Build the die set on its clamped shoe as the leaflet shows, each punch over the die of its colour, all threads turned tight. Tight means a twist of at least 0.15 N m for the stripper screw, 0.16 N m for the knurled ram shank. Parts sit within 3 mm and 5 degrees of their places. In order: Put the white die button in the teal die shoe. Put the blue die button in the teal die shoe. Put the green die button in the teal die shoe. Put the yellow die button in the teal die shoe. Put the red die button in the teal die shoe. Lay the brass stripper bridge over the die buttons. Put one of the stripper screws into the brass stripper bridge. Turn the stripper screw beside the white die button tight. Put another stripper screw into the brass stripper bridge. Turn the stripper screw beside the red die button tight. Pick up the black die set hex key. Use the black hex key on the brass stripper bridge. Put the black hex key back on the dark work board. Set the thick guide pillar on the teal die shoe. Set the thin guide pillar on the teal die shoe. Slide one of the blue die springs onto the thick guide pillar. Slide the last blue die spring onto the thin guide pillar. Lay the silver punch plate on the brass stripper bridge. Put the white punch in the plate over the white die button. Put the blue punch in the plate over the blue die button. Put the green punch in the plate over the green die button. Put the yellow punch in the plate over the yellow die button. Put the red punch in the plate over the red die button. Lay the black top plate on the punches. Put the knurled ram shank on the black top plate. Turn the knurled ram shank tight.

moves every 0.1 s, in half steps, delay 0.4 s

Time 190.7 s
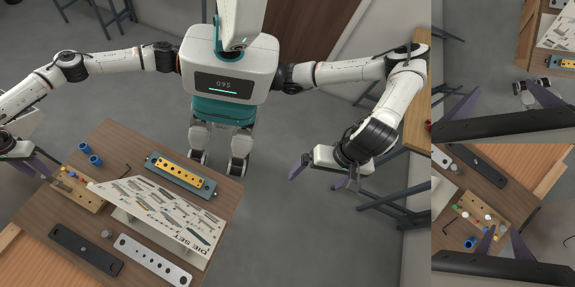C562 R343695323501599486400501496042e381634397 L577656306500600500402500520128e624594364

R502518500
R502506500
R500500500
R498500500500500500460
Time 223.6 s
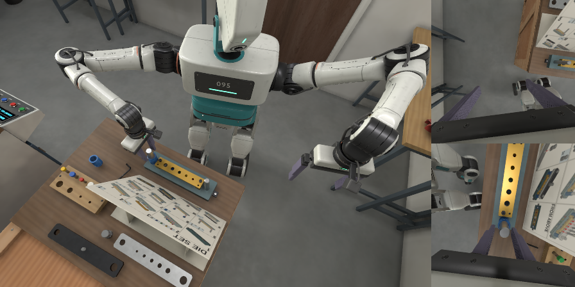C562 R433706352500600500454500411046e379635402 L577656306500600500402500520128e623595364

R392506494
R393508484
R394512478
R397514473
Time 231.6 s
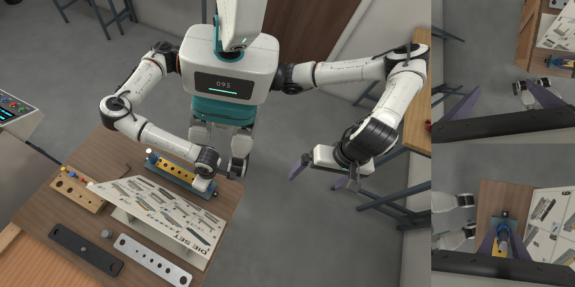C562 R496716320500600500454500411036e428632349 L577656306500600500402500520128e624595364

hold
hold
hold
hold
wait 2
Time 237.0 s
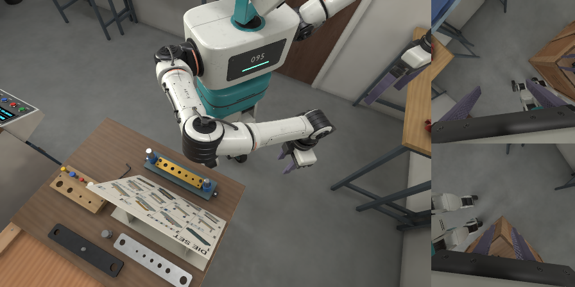C562 R567682331500600500523500403046e496602310 L638631374500600500413500451128e635569449

L499500498 B500500538
R499500498 B500500529
B500500519
L500500498 B500500509
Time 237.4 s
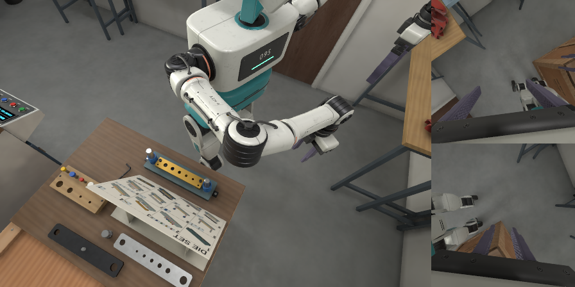C562 R584682343500600500541500409046e518602309 L645631398500600500424500435128e628569471

hold
hold
hold
L500500500
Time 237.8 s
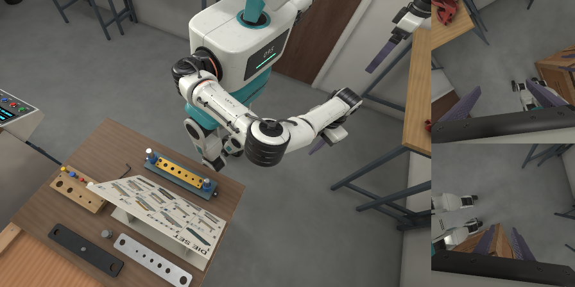C562 R591682349500600500549500413046e528602309 L646631410500600500430500429128e623569481

hold
hold
R490486483500502500500
R478472464500506500500
R463464440500510500500
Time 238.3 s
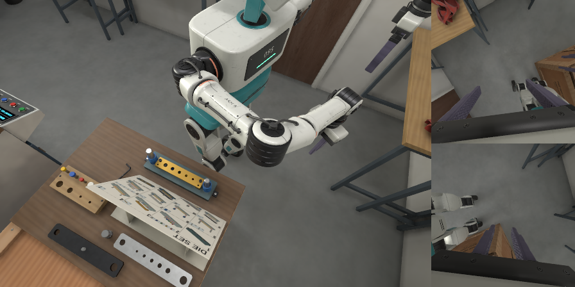C562 R591682349500600500550500413046e528602309 L646631410500600500430500428128e623569481

R451466422500514500526
R444468416500514500500
R440472415500514502500
R438474415500516502500
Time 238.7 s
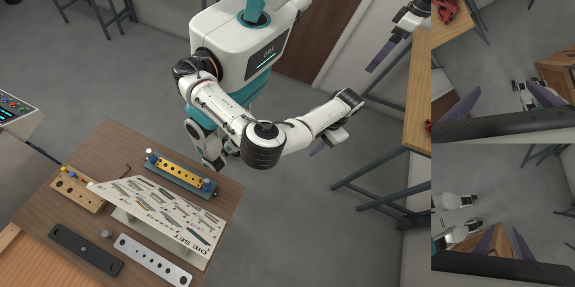C562 R587678344500600500547500412046e525601307 L646631410500600500430500428128e623569481

R436474416500516502500
R433476420500516500500e415492485
R433476420500516500500
R430478423500516502500
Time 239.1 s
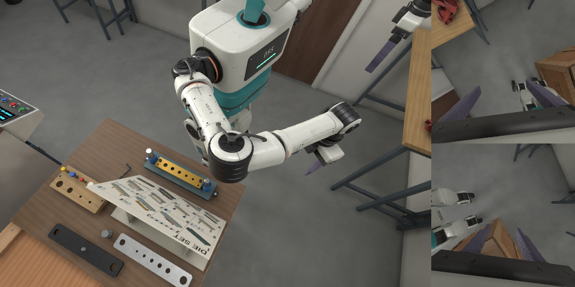C562 R575671326500600500537500407072e507598299 L646631410500600500430500428128e623569481

R428478425500518502500
R423480426500518502500
R421480427500516502500
R420482431498516501500
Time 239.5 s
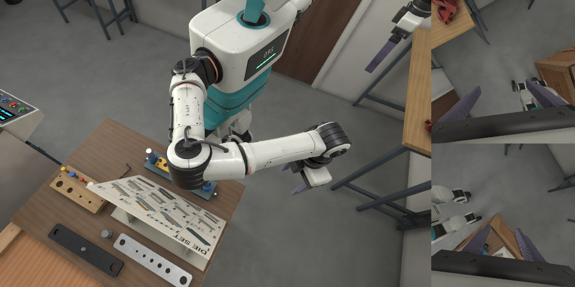C562 R560665308501600500525500403072e488598295 L646631410500600500430500428128e623569481

R417482434498518501500e429508513
R415484436500518502500e432510516
R414484440500518500500e438516518
R411486443500518502500e439518520
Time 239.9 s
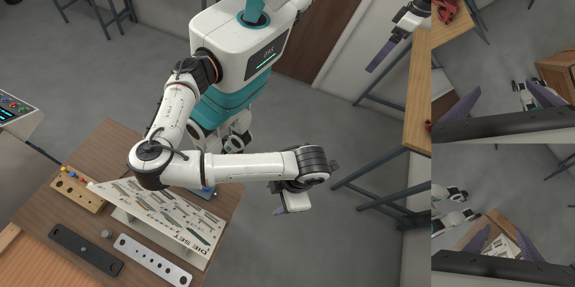C562 R543661292500600501512500401072e470600295 L646631410500600500430500428128e623569481

R408486445500518502500
R406490448500518502500
R405490452500518502500
R404492456500518502500
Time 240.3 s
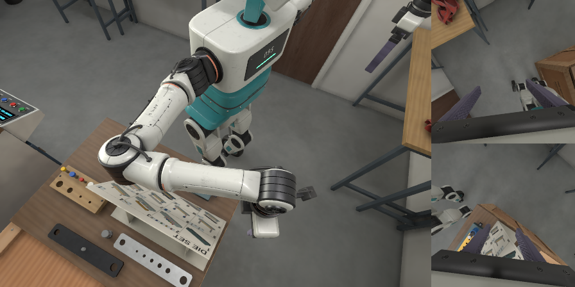C562 R524657278501600500498500400072e455603299 L646631410500600500430500428128e623569481

R401494459498518501500
R400496463498516500500
R397498467500516500500
R397500469500518502500
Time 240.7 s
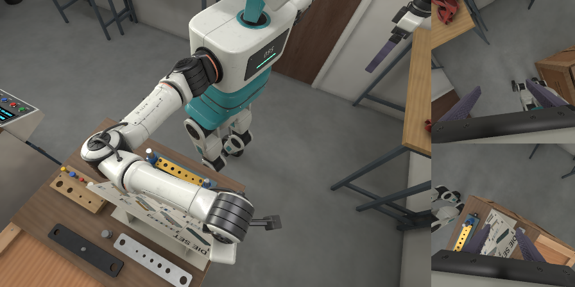C562 R503655267500600500485500401072e443608304 L646631410500600500430500428128e623569481

R397506473500518502500
R397512477500518502500
R398520479500516502500
R401532484500516502500e479528526
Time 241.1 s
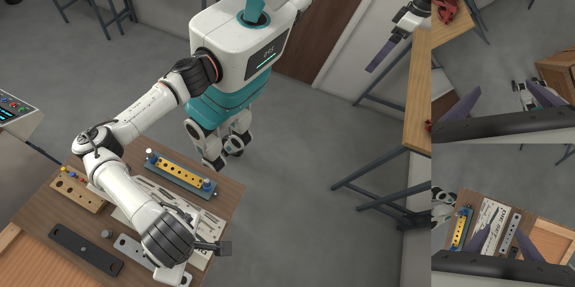C562 R480654259501600500472500404072e433614310 L646631410500600500430500428128e623569481

R413550487500514502500
R442574492500508502500
R472594497500504502500
R492604498
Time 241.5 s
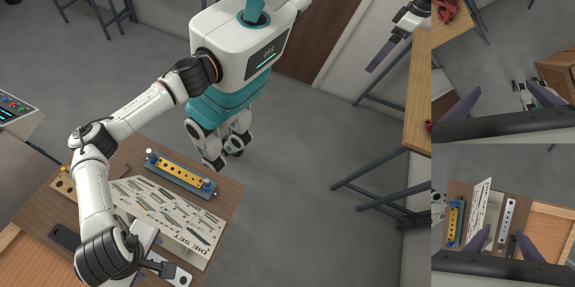C562 R458658254501600500459500409072e427618316 L646631410500600500430500428128e623569481

R498606500e490514514
R500608500e493514513
R502606499e496506507
R500604500e503502497
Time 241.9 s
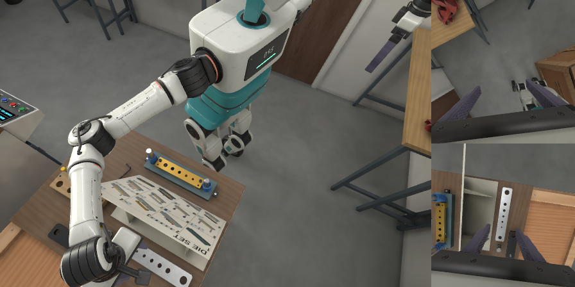C562 R447675253500600500454500411072e422624321 L646631410500600500430500428128e623569481

R500598500e507492489
R500578500e507484489
R500556500e510488486
R502528499e506492493
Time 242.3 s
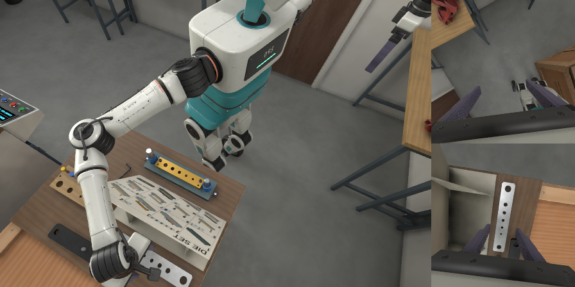C562 R447699253499600500454500411072e421626323 L646631410500600500430500428128e623569481

hold
hold
hold
R500514500
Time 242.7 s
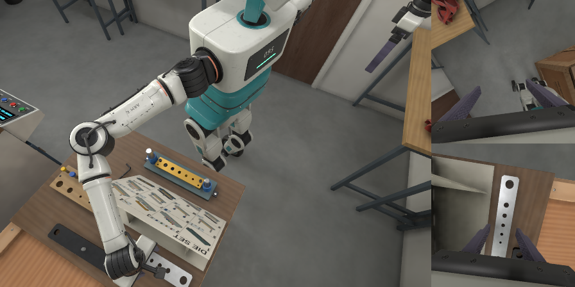C562 R447715253500600500454500411072e423623320 L646631410500600500430500428128e623569481

R500530500
R500542500e515486479
R500544498e518484476
R500540500e518490478
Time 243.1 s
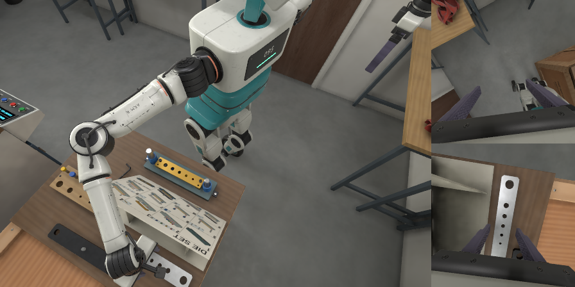C562 R447715253500600500454500411072e423623320 L646631410500600500430500428128e623569481

R500530500
R500516498
hold
hold
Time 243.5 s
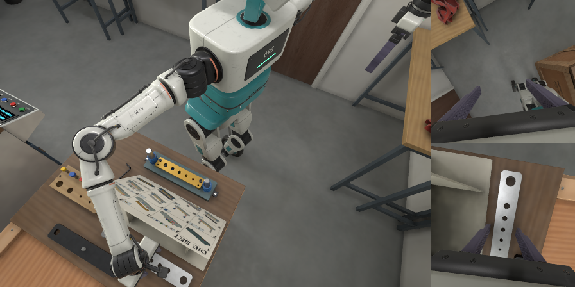C562 R447724253500600500454500411072e427620316 L646631410500600500430500428128e623569481

R500500502500500500460
R500500500500500500460
R500500500500500500460
hold
R500500500500500500460
R500500500500500500490
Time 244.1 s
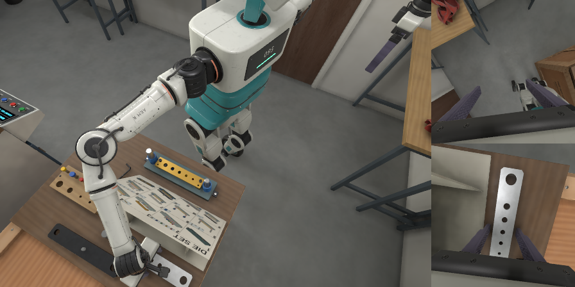C562 R447727253500600500454500411072e429620314 L646631410500600500430500428128e623569481

R500500500500500500490
R500500500500500500490
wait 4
R502476500
R502450499
R508422494
R512400493500498500500
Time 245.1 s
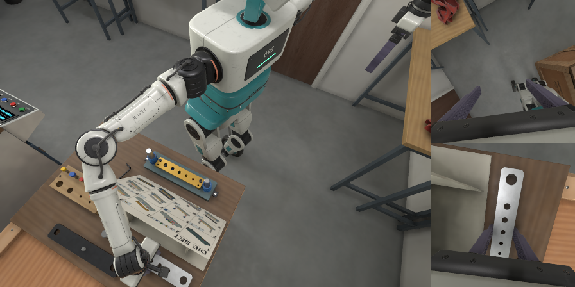C562 R447727253500600500454500411054e429620314 L646631410500600500430500428128e623569481

R519392488500496500500
R524396485500494500500
R531400483500492500500
R537402482500490500500
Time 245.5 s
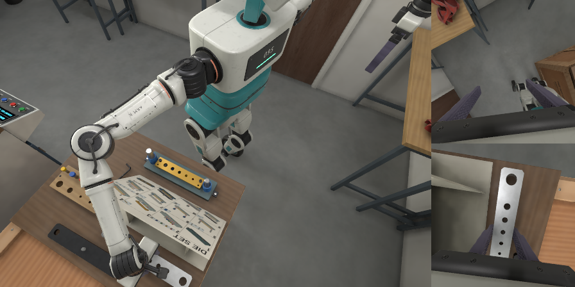C562 R447718253500600500454500411054e425620318 L646630410500600500430500428128e623569481

R542404481499490498500
R545406484499488498500
R548408487500488500500
R554408490500488500500
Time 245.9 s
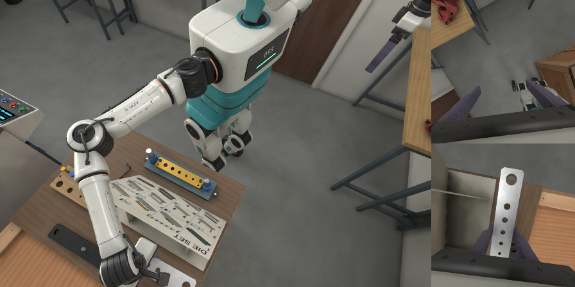C562 R452696250499600500458500409054e424619319 L646630410500600500430500428128e623569481

R557412495500486500500
R560414500500484500500
R563416505500484500500
R567418512500486500500
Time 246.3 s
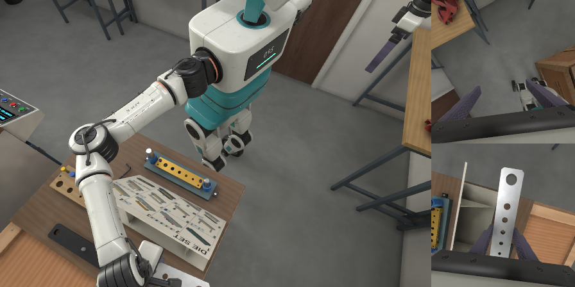C562 R462675246500600500466500406054e429617313 L646630410500600500430500428128e623569481

R569422521500486500500
R569426529498484500500e533468483
R569432537498482500500e527458490
R564440540500484500500e524452496
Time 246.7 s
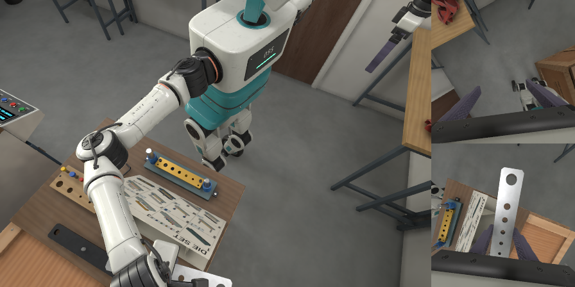C562 R475657246500600500477500403054e438613307 L646630410500600500430500428128e623569481

R551456535500488500500e519464496
R537474526500492498500e510476500
R519490515
hold
